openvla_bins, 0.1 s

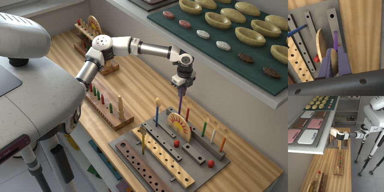R 181 -10 1305, 0 73 69, 78 -43 45, 9. Base. Camera 1101, 0 -72 -69

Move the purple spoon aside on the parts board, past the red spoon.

128 134 134 128 128 128 0 128 128 128
